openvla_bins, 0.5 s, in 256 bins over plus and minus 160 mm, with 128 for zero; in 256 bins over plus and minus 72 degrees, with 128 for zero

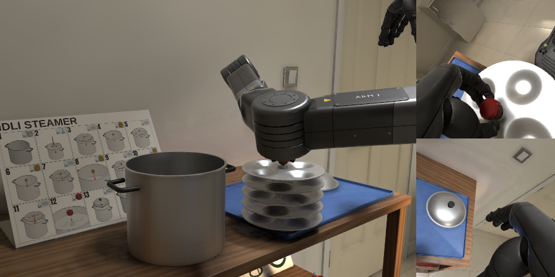R 481 -247 1033, 0 98 18, -32 -17 93, 96, tips 15 -12 123, 21 106 124, 4 106 125, -13 107 122, -28 104 102. L 180 42 992, 0 98 19, -98 4 -18, 24, tips 15 -25 124, 24 -67 126, 6 -63 125, -9 -41 58, -21 -40 52. Base. Camera 403, 0 -98 -18

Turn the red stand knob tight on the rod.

128 128 127 128 128 128 255 128 128 128 128 128 128 128 128 128 128 128 128 128 128 128 128 128 127 128 101 124 83 127 137 128 129 120 129 128 122 129 128 128 129 128 128 129 128 128 128
